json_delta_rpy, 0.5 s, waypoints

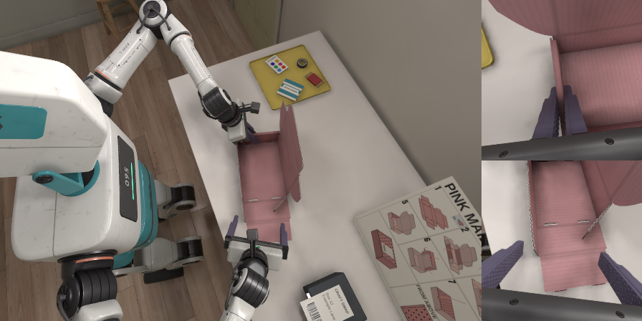R 448 -149 53, 22 58 -79, 93 -37 -1, 128. L 502 142 33, 40 -4 -91, -11 -99 0, 9. Base. Camera 401 -265 863, 4 38 -93, 98 -20 -4

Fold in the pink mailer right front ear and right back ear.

{"right": {"position": {"x": 46.8, "y": 11.9, "z": -16.5}, "rotation": {"roll": 0.3, "pitch": -0.5, "yaw": 9.2}, "grip": 0.74}, "left": {"position": {"x": 1.4, "y": 1.5, "z": -9.0}, "rotation": {"roll": 0.2, "pitch": 0.4, "yaw": 0.1}, "grip": 0.05}, "base": {"forward": 0.0, "left": -0.1, "turn_left": 0.0}}
